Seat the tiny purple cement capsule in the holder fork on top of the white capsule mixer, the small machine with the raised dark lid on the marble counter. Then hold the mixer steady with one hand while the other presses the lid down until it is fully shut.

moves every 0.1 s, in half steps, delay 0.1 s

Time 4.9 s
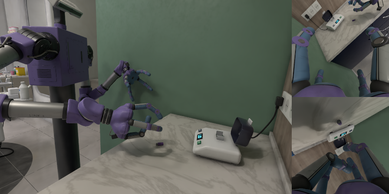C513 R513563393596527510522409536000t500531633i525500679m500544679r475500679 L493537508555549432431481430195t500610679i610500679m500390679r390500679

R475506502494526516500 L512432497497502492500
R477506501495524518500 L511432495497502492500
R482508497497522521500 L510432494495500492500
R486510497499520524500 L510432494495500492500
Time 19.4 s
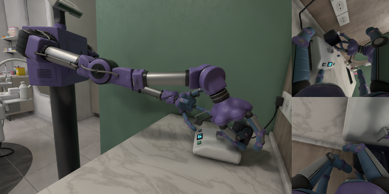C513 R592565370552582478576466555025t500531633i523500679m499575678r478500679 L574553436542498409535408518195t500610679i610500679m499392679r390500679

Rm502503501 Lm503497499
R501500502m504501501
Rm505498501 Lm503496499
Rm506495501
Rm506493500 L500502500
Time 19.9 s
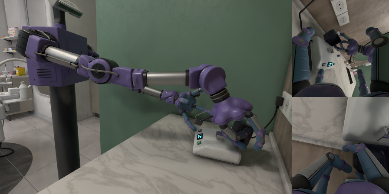C513 R592565370553582477576466555025t500531633i523500679m500576679r478500679 L574553436542499409535408518195t500610679i610500679m499392680r390500679

R495496503499498503500m505493499 Lm503496498
R490488506499498506500m503496498
R479476511498498508500m501501498 Lm504495498
R468466516499498510500m497507499 Lm504494498
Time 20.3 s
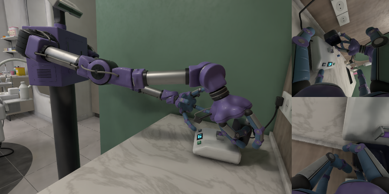C513 R591563371551583478577468555018t500531633i523500679m503569678r478500679 L574553436542499409536408518195t500610679i610500679m499392679r390500679

R456462516500500512500m495513499 L500502500
R451464517502500515500m493515500 Lm504494497
R447472517502498515500m494511500
R444480519502498515500m498503502
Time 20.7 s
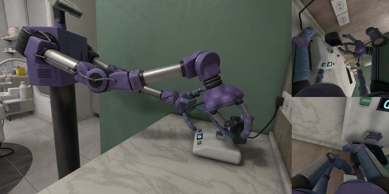C513 R582555375544587479579473555032t500531633i523500679m496583678r478500679 L574553436542498409536408518195t500610679i610500679m499392679r390500679

R439490520501500516500m504492503 Lm504493497
R442496521502500518500m510485502
R445508518502498518500m513480500
R450514515501498516500m512482499
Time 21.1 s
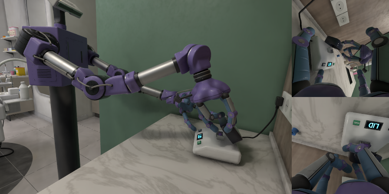C513 R569554379536591480581481556025t500531633i523500679m501576680r478500679 L574553436542498409536408518195t500610679i610500679m500391679r390500679

R458518513501500513500m506488498 Lm504493498
R466518510501500513500m496503499
R474518507502500511500m491510500
R483516506501500509500m492511500
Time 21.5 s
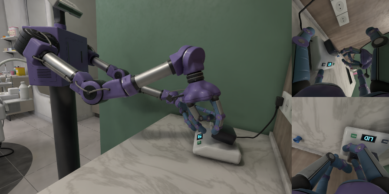C513 R561557382528594480582488556014t500531633i523500679m506565679r478500679 L574553436542498409536408518195t500610679i610500679m500391679r390500679

R489512505m496507500 Lm504492497
R490510504500498504500
R492510503500498504500
R496508500 Lm504492496
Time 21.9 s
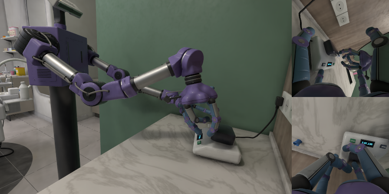C513 R558560383525595481582490557023t500531633i523500679m500574679r478500679 L574553436542498409536408518195t500610679i610500679m500391680r390500679

R498506501 L500504500
R498506501501500502500
R498506501
R498506501
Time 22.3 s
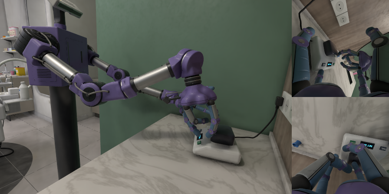C513 R557561383523595481582491557023t500531633i523500679m500574679r478500679 L574553436542498409536408518195t500610679i610500679m500391679r390500679

R497506499m500501500
R499506498499500503500 L500504500
R500506500
R500508500m502500501 Lm504492496
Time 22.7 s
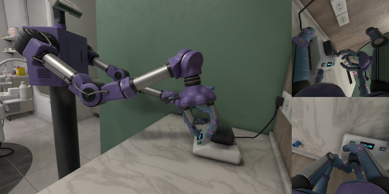C513 R557561383523595481582491557024t500531633i523500679m499575678r478500679 L574553436542498409536408519195t500610679i610500679m500390679r390500679

Rm503499501
Rm504499502
Rm504499501 Lm504492497
Rm505499501
hold
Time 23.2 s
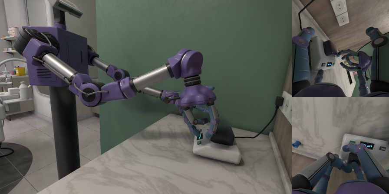C513 R557561383524595482582490557024t500531633i523500679m500575679r478500679 L574553436542498409536408519195t500610679i610500679m500390678r390500679

R500506500t500467532i515500500m500455498r484500500 L500504500
R498504501t500429545i527500499m500461497r473500500 L498502501
R496500498t500434536i525500500m500460495r475500500 L493498500
R494494499m502485496 L487492494503504498500m503493498
R489472502497500499500t500480503m500507501 L479480485507510496500m498502501
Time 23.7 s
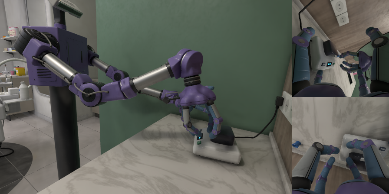C513 R557561383523596482582491557047t500471675i544500678m500538678r456500679 L574553436542498409536408518195t500610679i610500679m503385677r390500679

R480466506m500515502 L472470478510514494500m497507503
R469464503498498497500 L465462468513520491500m497507503
R461462506497496495500t500497500m500508501 L464450462517526489500
R452462507494496494500 L465434463519530485500
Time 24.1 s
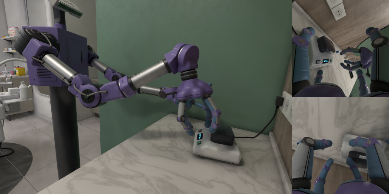C513 R553555384525595480581491558075t500451678i550500679m500547678r450500679 L568547431533503406533406509195t500610679i610500679m501388678r390500679

R449460506494496494500 L464420470520530483500
R449462506494496494500 L468416480519526481500
R454468506494496494500 L473418487517522482500
R463476505493496497500 L480434494512518485500
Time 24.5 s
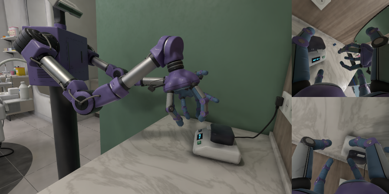C513 R543546385531592477579489561080t500450678i550500679m500550679r450500679 L560532425516514402522403490195t500610679i610500679m500390679r390500679

R473484503 L486454500508512490500
R485490502498500501500 L491476501504506495500
R496496500500500500500
R500500500 L500498500500502500500
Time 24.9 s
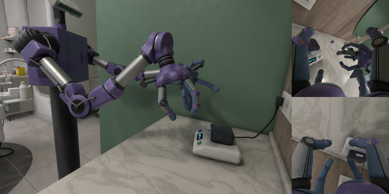C513 R537542386533591474578489562080t500450678i550500679m500550679r450500679 L556522424508520402512403482195t500610679i610500679m500390679r390500679

hold
hold
hold
L500500500
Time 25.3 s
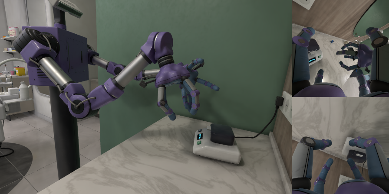C513 R537542386533591475577489562080t500450678i550500679m500550679r450500679 L556522424508520402512403481195t500610679i610500679m500390679r390500679

hold
hold
hold
hold
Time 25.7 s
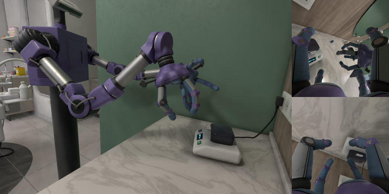C513 R537542386533591475577489562080t500450678i550500679m500550679r450500679 L556522424508519402512403482195t500610679i610500679m500390679r390500679

hold
hold
hold
hold
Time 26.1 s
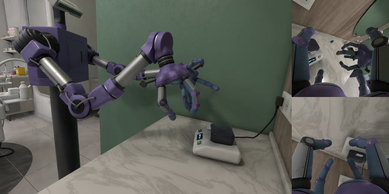C513 R537542386533591475577489562080t500450678i550500679m500550679r450500679 L556522424508519402512403482195t500610679i610500679m500390679r390500679

done
